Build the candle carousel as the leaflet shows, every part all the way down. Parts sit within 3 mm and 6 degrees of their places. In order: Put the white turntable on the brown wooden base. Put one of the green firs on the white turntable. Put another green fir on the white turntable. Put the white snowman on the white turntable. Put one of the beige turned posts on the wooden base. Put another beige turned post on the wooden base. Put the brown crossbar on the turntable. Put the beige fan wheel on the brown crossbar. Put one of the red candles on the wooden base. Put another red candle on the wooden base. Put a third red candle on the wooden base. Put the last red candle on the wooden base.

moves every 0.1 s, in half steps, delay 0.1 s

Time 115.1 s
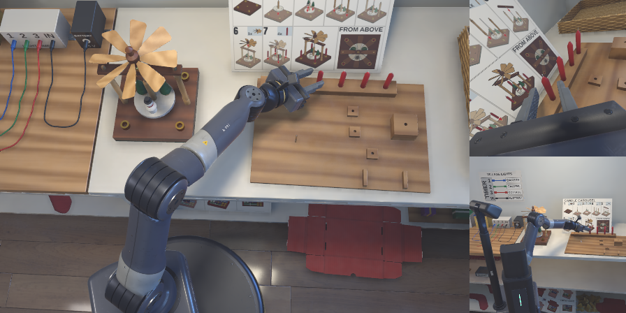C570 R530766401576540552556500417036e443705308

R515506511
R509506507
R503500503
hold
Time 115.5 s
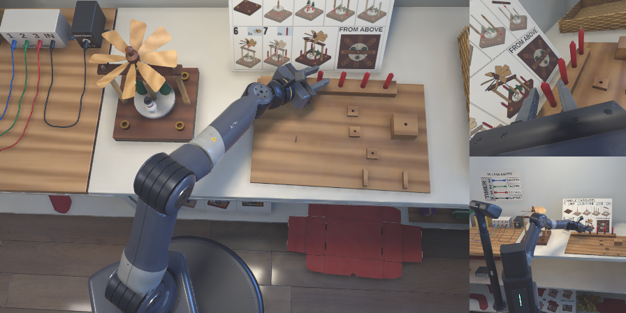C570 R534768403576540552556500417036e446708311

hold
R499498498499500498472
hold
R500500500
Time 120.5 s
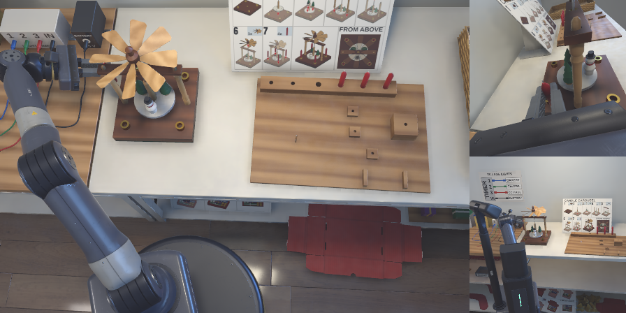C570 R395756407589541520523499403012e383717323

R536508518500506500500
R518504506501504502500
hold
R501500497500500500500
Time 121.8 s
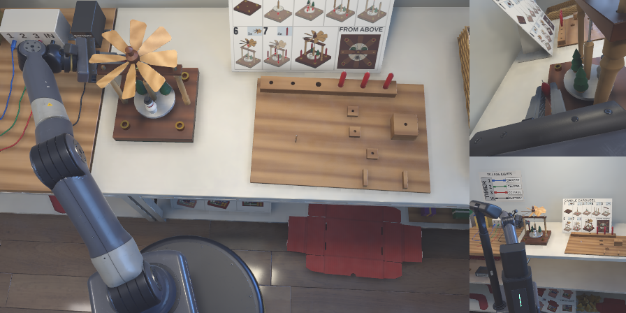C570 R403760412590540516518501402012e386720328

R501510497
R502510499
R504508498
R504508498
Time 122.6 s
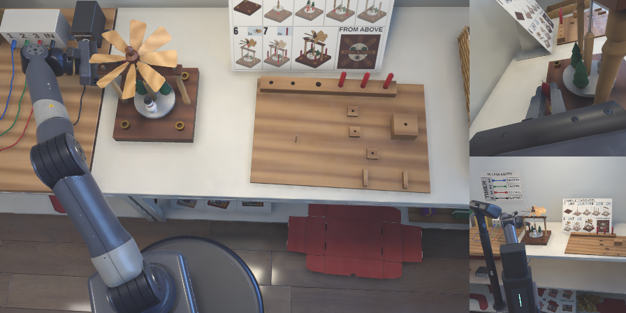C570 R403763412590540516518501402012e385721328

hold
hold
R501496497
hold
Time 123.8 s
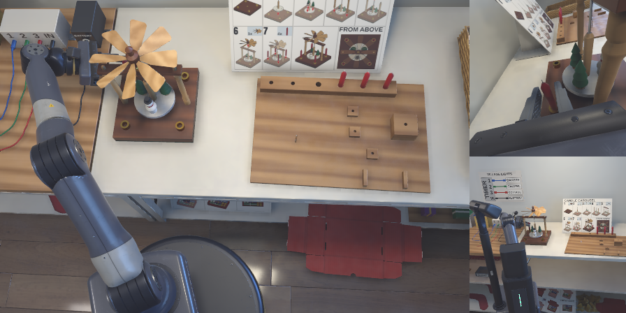C570 R403763412590540516518500402026e386721328

R488492497500494500500
R470486491501488502500
R447484477501482502500
R428486463501480502500
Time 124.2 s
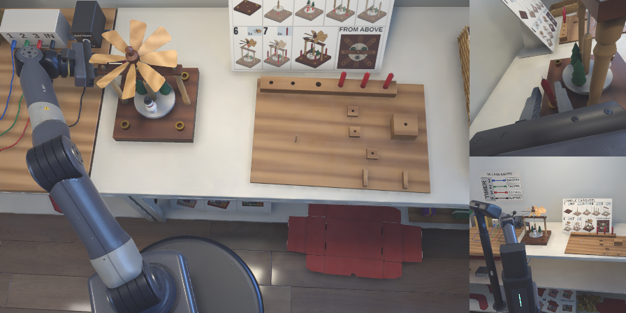C570 R399761411589541522523500403026e385719326

R420492445499480503500
R424500432498484505510
R438506426498486505500
R461510428498488505500
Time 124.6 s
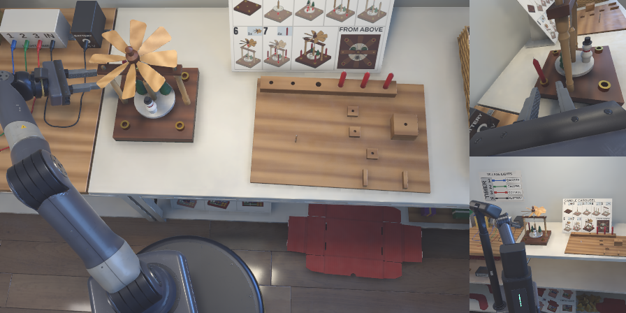C570 R382761398584543533537500407035e380712315

R499508431497488508500
R535508433495486509500
R569504438495482509500
R588504446495480509500
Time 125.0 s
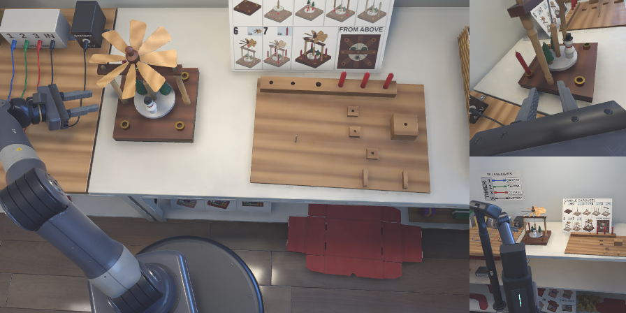C570 R382763385579547540545500411036e385702302

R597502452494482511500
R601500457493484509500
R603498461493484509500
R603500465493484509500
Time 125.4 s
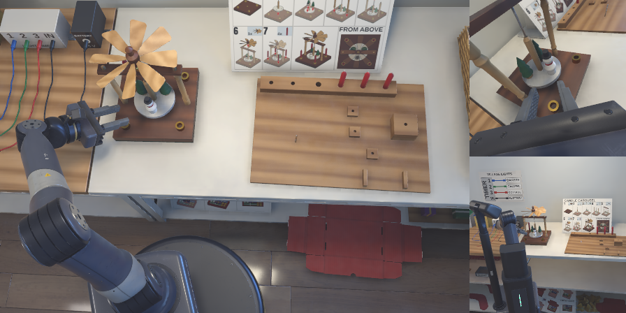C570 R405763374568554550559500419036e402692285

R606500468494484507500
R605498471493484505500
R605498471495484504500
R606496473497484503500
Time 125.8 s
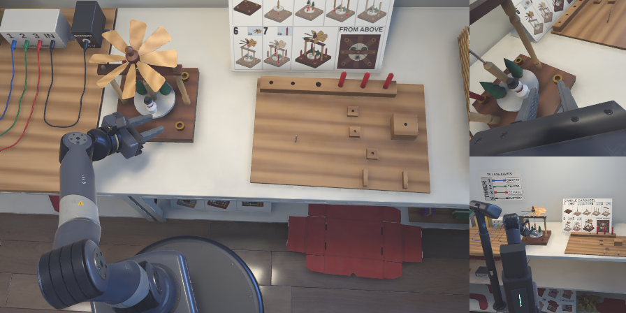C570 R428763368558560555569500427036e414689267

R606496475499486503500
R607496476499486503500
R608498478500484500500
R605496482501486497500
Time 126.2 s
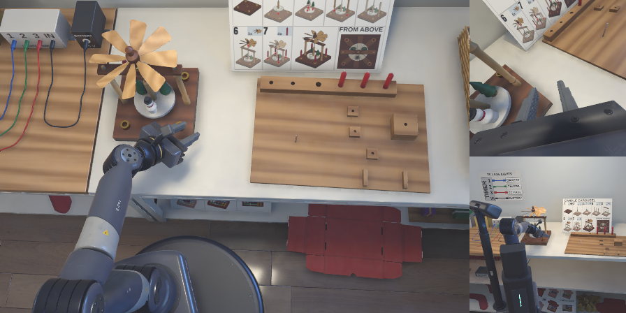C570 R451763362550561561577500436036e414690253

R590496488501488497500
R575496492504492498500
R567498494504492498500
R562498493503492497500
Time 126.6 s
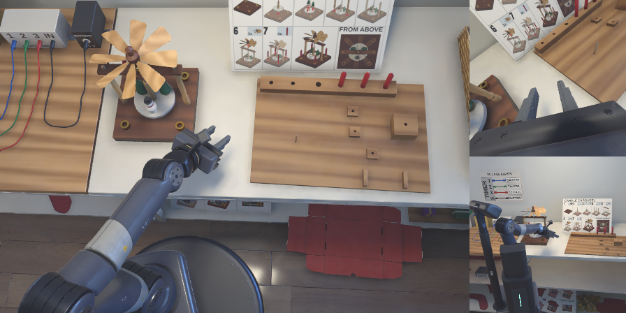C570 R469763360546559566582500443036e409691253

R560496494503494497500
R557496496503494497500
R555498496503494497500
R560500498503492497500
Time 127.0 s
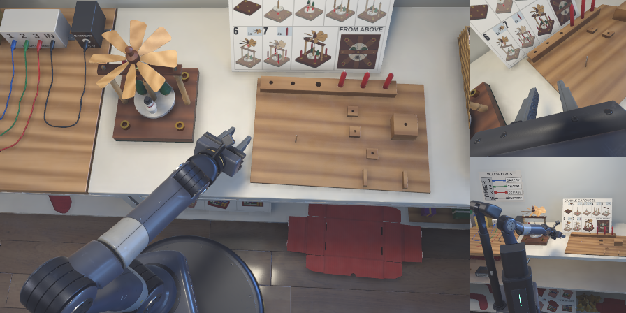C570 R481762359543557570585500447036e409690259

R572498500505492496500
R581496503507492495500
R590494508508490494500
R599496514510490493500
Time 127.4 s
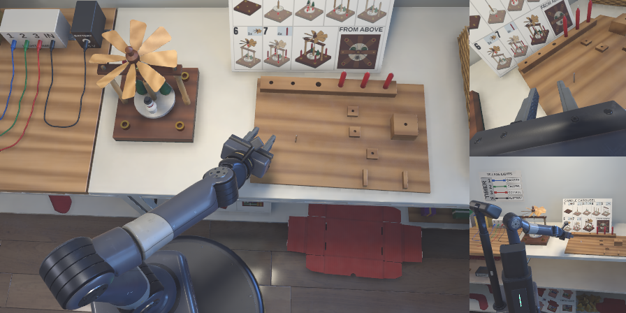C570 R497761359540553575588500453036e416689267

R604496525511490495500
R605496538509492496500
R596496553508496494500
R588498569508498494500
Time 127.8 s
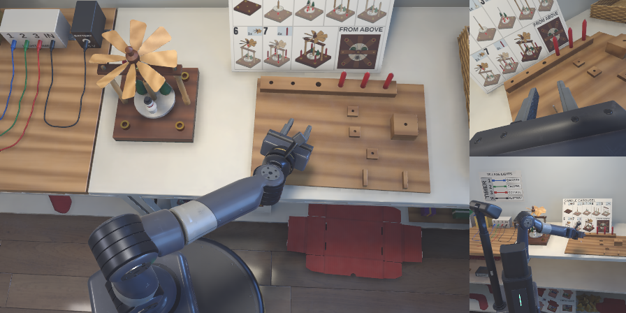C570 R517760364537547580591500459036e434692278

R578500578507498497500
R574502582506496498500
R566504579505494496500
R556508576503494497500
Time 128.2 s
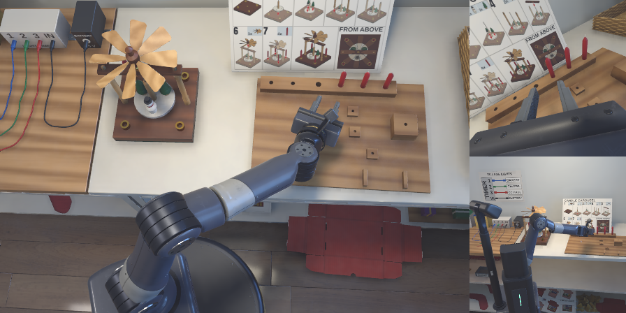C570 R537761382535542584592500461036e451700290

R538510560502492499500
R521508543502492499500
R508504523502494499500
R499500509
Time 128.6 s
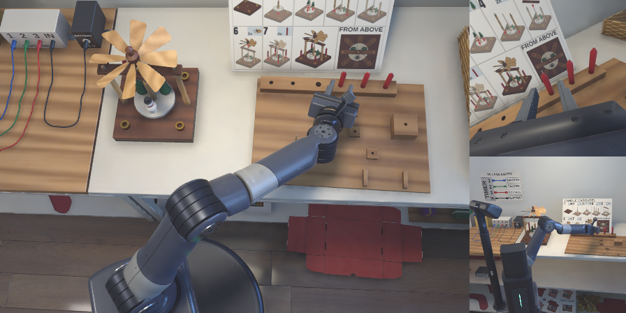C570 R545763394531540586594499467036e462709298

hold
hold
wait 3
R496498500
hold
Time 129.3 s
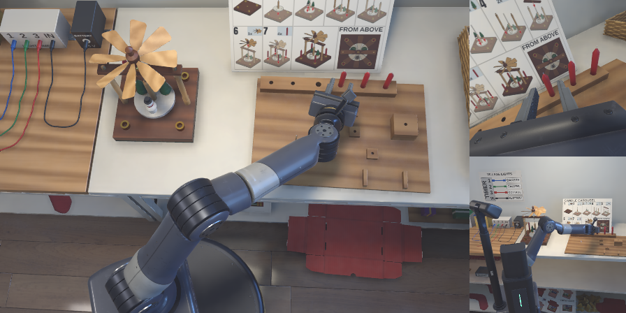C570 R545763394530540587595499467036e462710299

hold
R498500501
hold
R500500504
R504506516
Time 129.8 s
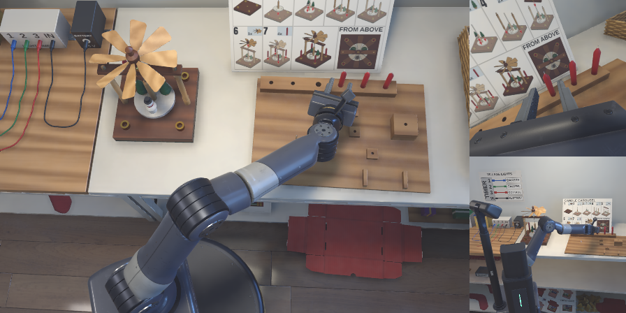C570 R544763395530540587595499467036e462710299

R509514527
R510516533
R509514531
R506510526
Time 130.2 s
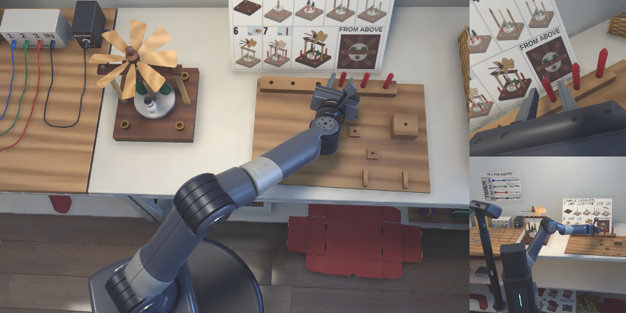C570 R546766401530540587595499467036e465714302

R504506516
hold
hold
R499498498500502500471
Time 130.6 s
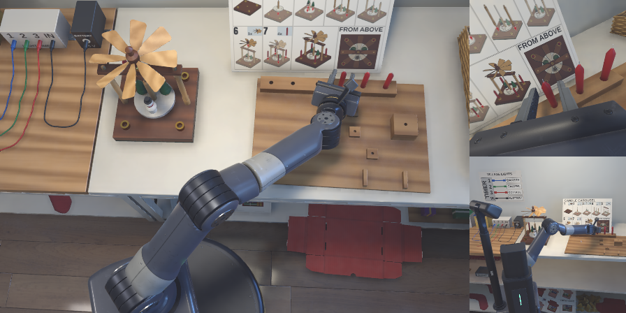C570 R547768404530540587595499467036e466717305

hold
R498498501
hold
hold
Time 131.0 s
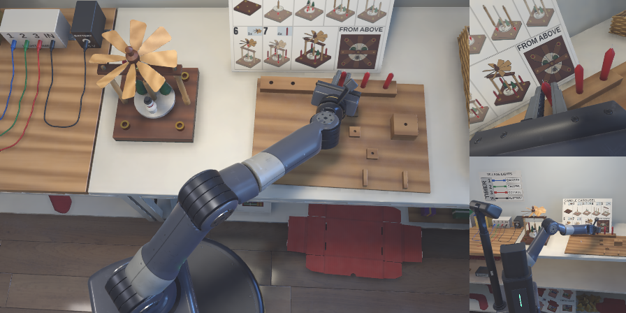C570 R547768404531540586594499467013e466716305

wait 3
R497490499
R497480499
R498468501
R498460501500498500500
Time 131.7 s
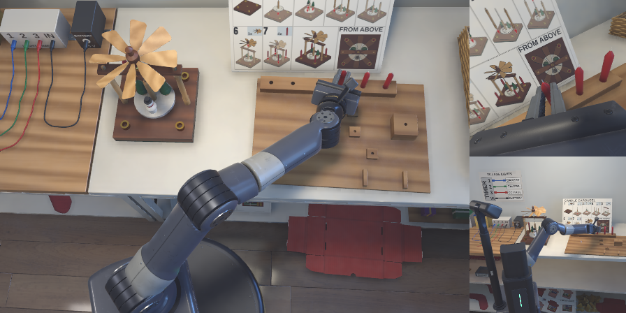C570 R547766404531540586594499467012e466716305

R492450501502490499500
R481444501502480499500
R464444502500472500500
R450446504500466500500
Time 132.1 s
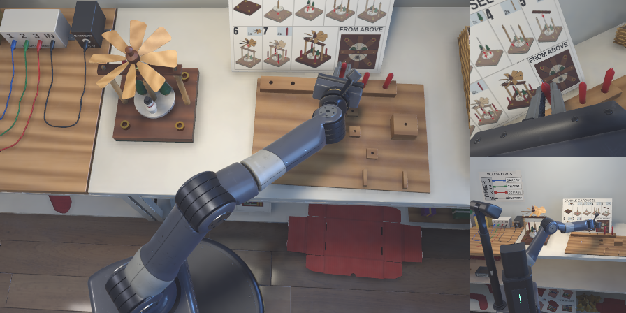C570 R545756404524540589596499474012e465715303

R438452507500462500500
R430460508500462500500
R421468507500462500500
R414476508500462500500
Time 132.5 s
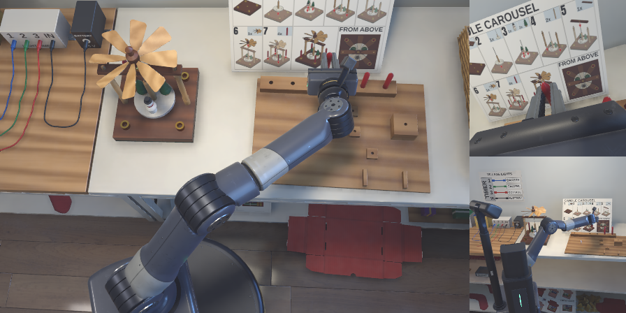C570 R533746405501540592600499500012e465714302

R409486506500460500500
R407492507501460502500
R403496506501460502500
R401500507500462500500
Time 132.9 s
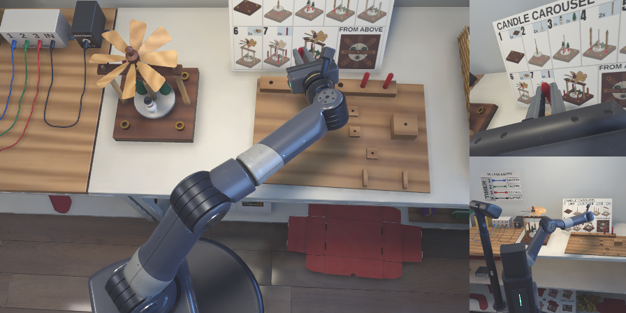C570 R516743407478540589597499525012e463713303

R400504505500462500500
R398508504500462500500
R398512504500462500500
R399512503500462500500
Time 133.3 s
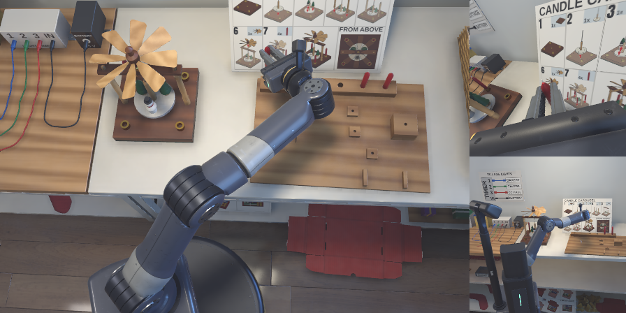C570 R493744408451540577584499554012e459712306

R398516504500460500500
R397516502500460500500
R397520502500462500500
R397522502500462500500
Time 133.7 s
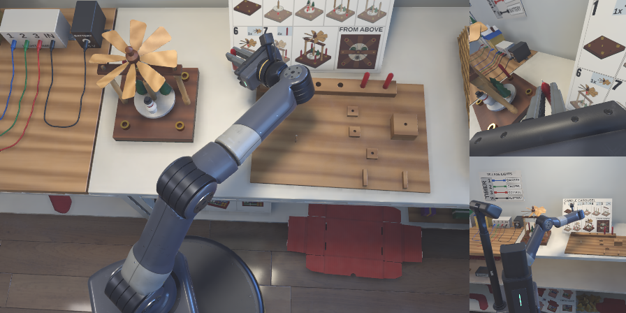C570 R474747409434541563568499573012e455713311

R398526504500462500500
R402528505498462501500
R411528505498466501500
R424526504500470500500
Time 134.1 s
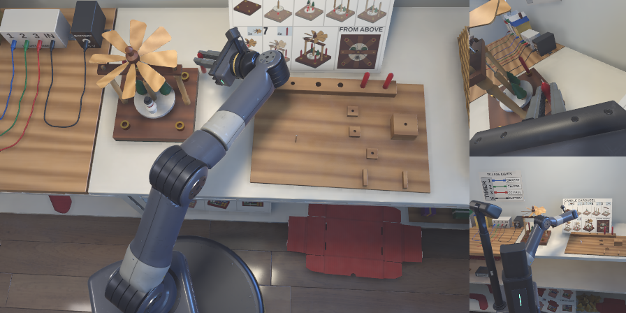C570 R449753410417541539542499591012e451716319

R446520501500478500500
R468512501500486500500
R485504500
R496500500500498500500
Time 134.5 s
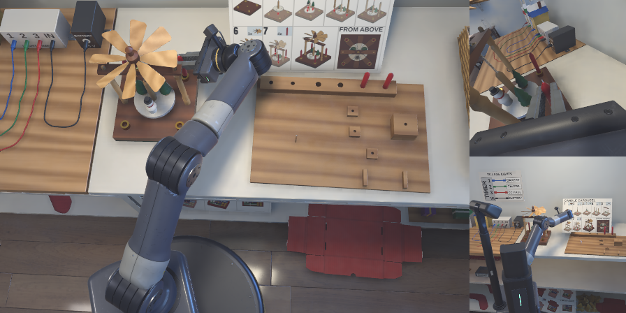C570 R437758411412541524526499597012e448719324

hold
hold
R499498498
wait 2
R499500498502500499500
R501502497
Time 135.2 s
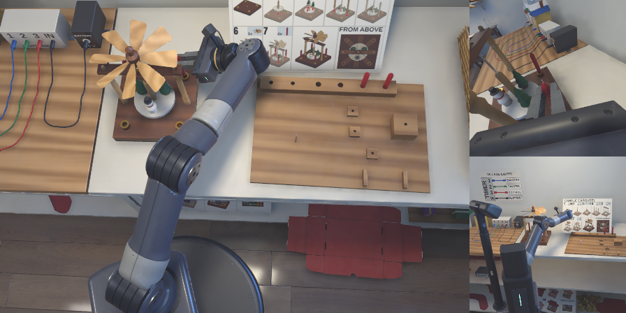C570 R436758411412541523525500597012e448719325

R501506497
R499508498
R499508498
R499508498
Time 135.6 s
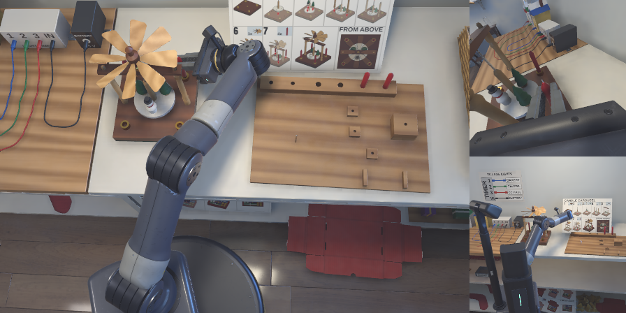C570 R436759411412541523525499597012e448719325

R500508500
R499508498
R499508498
R499508498
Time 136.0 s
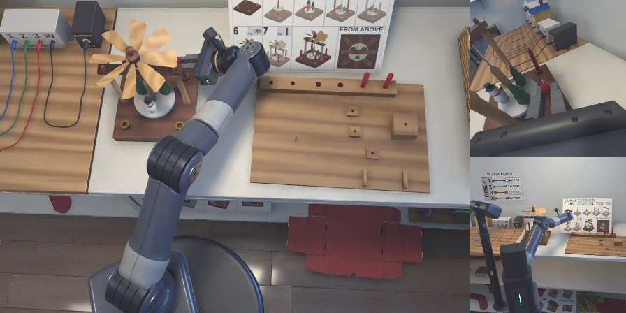C570 R436761411412541523525499597012e448720325

R499508498
R499506498
hold
hold
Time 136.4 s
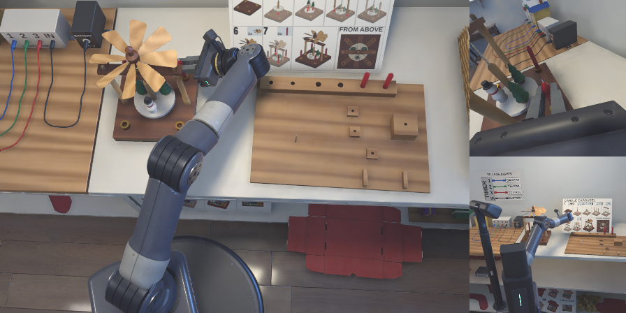C570 R436763411412541523525499597012e448720325

R499500498500500500514
hold
hold
hold
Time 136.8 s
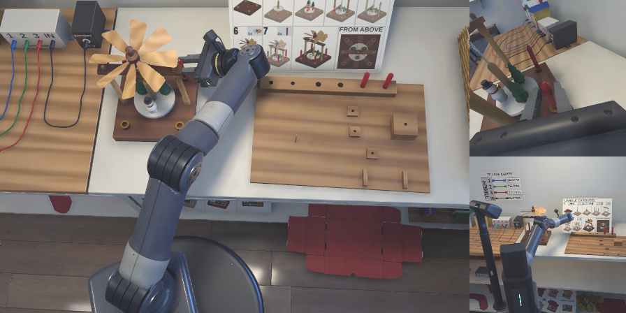C570 R436763411412541523525499597026e448720325

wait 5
R501498497
hold
hold
hold
R513494495500502500500
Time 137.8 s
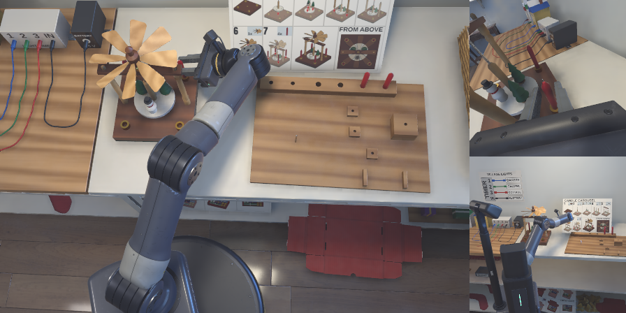C570 R437763410412541523525499597026e448720325

R528488490500508500500
R551480483498516501500
R565478475497524499500
R572482470497530497500
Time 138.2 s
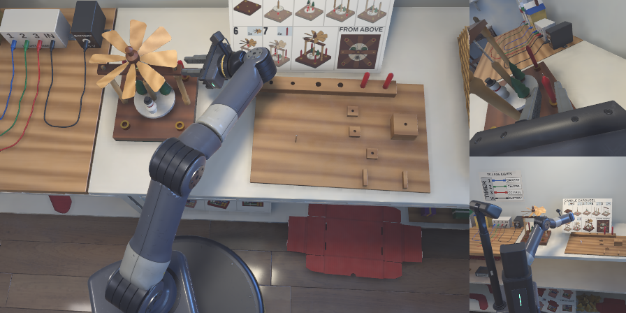C570 R443761409413541528531499595026e450719323

R572486465495534498510
R570490464496536500500
R564492466496536500500
R562494467495536498500
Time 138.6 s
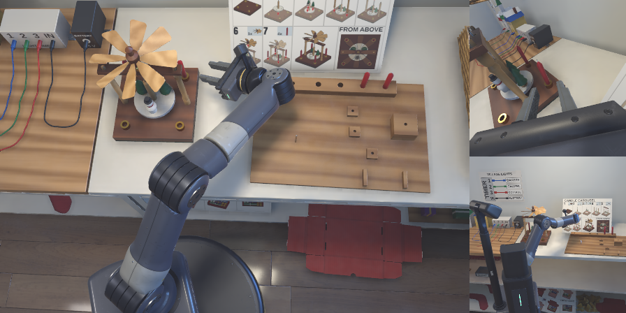C570 R458758402423543547553502585036e452711311

R561496465495536498500
R560496466495536498500
R560496468495536498500
R566496470495536498500
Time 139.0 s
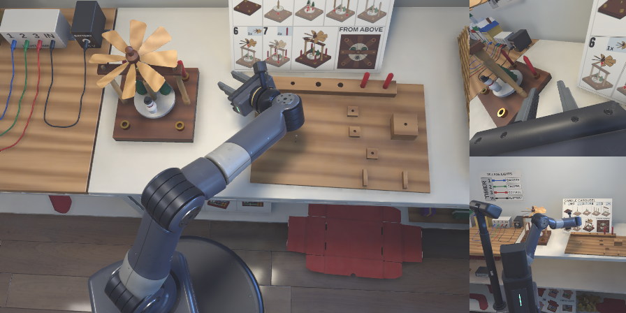C570 R470757396437545563572504570036e451705301

R568498471495536498500
R572496474495536498500
R577496476495536498500
R581494481495536498500
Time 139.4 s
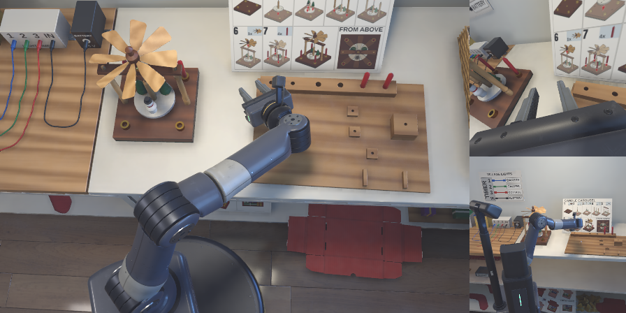C570 R485757390456548576588505547036e449701294

R589494484496538500500
R596494490497538499500
R600494495497536497500
R600492499495536498500
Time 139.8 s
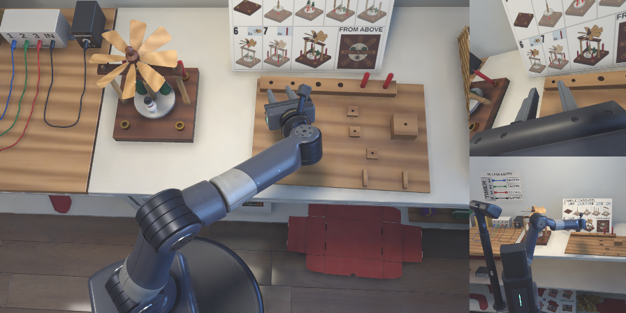C570 R506756386481551584598506518036e451701291

R595494503495536498500
R589498506495538498500
R582500509495538498500
R574502510495538498500
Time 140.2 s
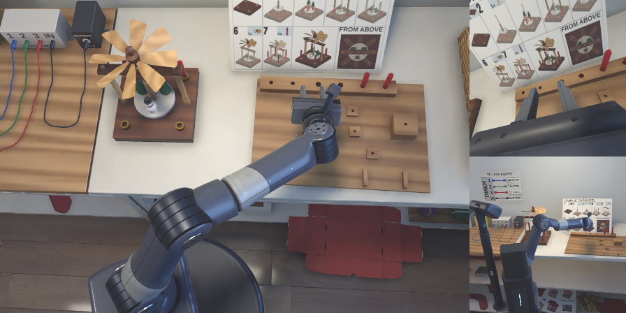C570 R527755386505554584599505491036e456704293

R566504513497536497500
R561506516497536497500
R556510515495538498500
R553514517495538498500
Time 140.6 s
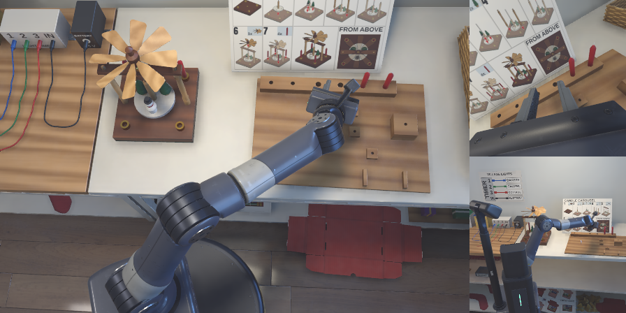C570 R542756389527557578594503465036e459707296

R550516520495536498500
R543518521495532498500
R536516519497528499500
R526514515499522498500
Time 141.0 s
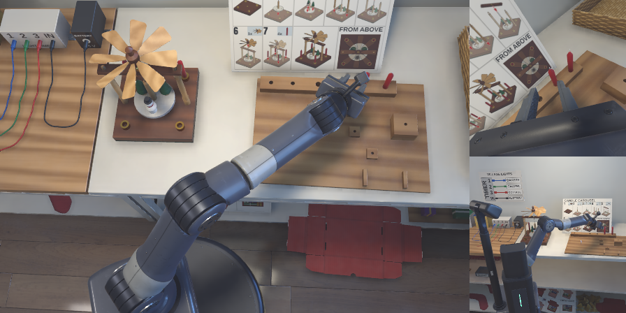C570 R554759393547559566581501441036e461711303

R514510512499514498500
R504504505
hold
hold
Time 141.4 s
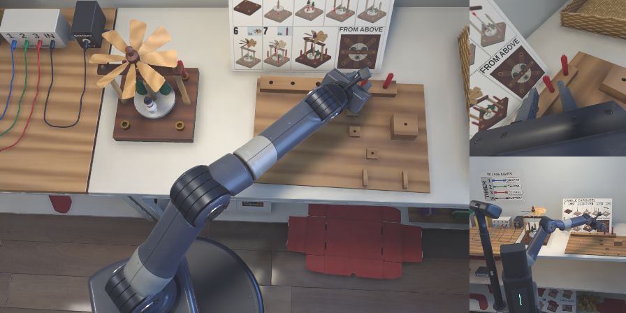C570 R557762395554559560574500433036e463715307

hold
hold
R506508508
R515518520500502500500
R519526525
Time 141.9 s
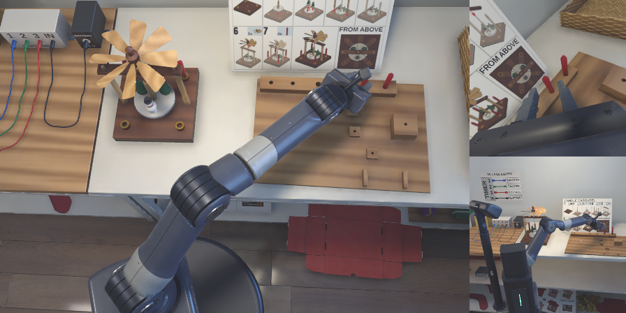C570 R558762396554559560574500433036e463715307

R518522523497500499500
R514518518
R509510511
R504504505
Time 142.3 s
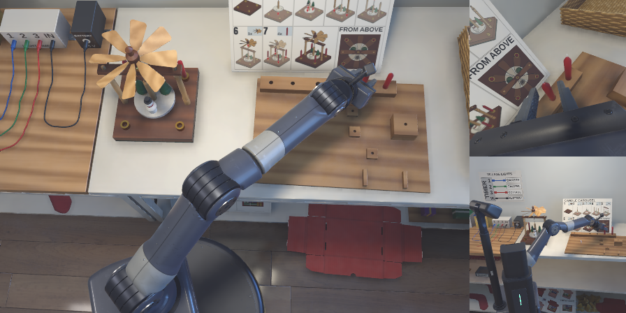C570 R562767401554560558573499432036e467722312

hold
hold
R497496499502500499471
hold
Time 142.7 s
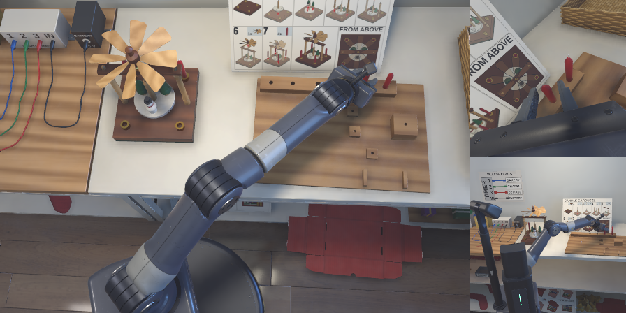C570 R563768402555560558573499432036e468723312

R499498498500500500500
hold
hold
hold
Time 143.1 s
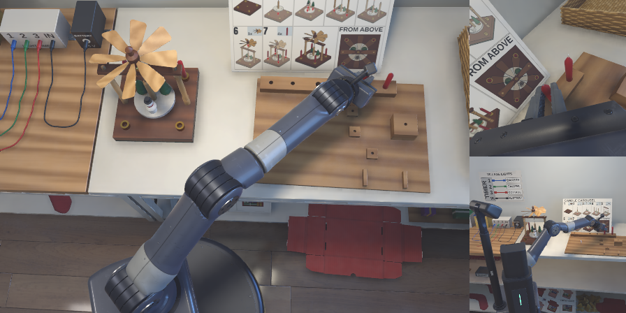C570 R563768402555560559573500432013e468723312

hold
hold
R500490500
R500480500
R497468499
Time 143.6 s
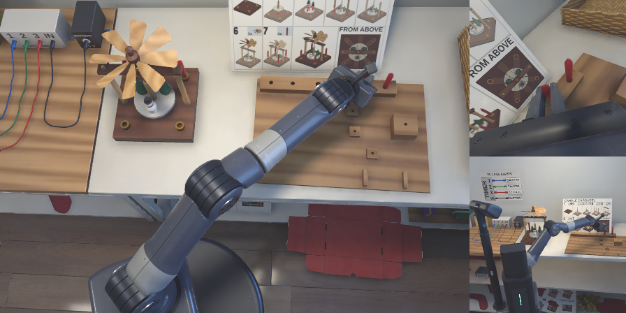C570 R563767402555560559573499432012e468723312

R497458497
R491452493
R480456484500498500500
R459468470
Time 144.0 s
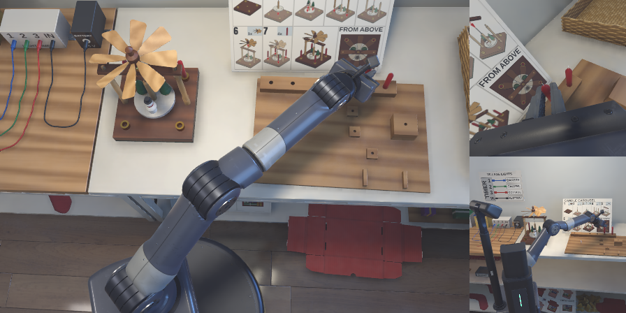C570 R562759401554560559574499432012e467721311

R440486456
R420496454500498500500
R407502459500496500500
R398504465498494501500
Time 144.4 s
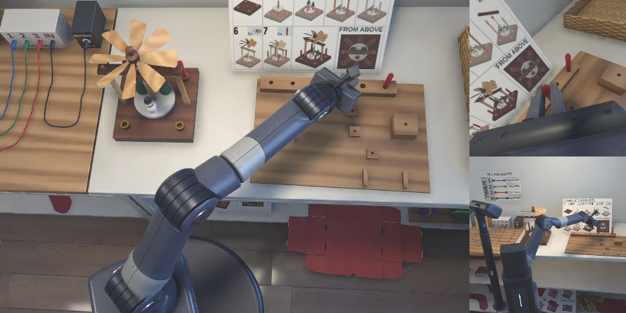C570 R548756392554559560575499434012e457709303

R397504472498492501500
R394502475499492503500
R395500477501492502500
R392500481500492500500
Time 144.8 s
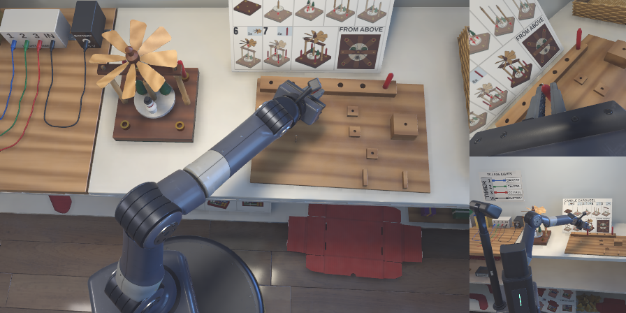C570 R526757386550560563578500438012e442698293

R393500482498492501500
R391498483498490501500
R393498484500490500500
R393500484501492502500
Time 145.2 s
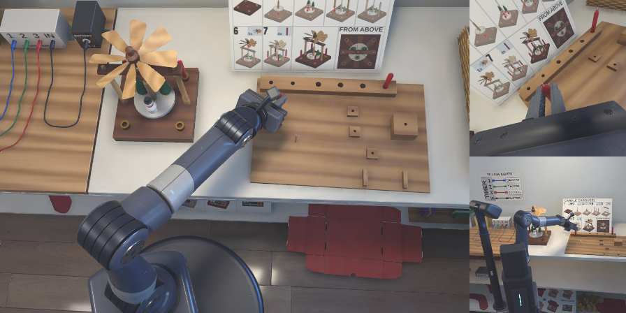C570 R505757382547560565581499442012e428692283

R394500486499492503500
R392498487498490501500
R391498488500490500500
R392498487500490500500
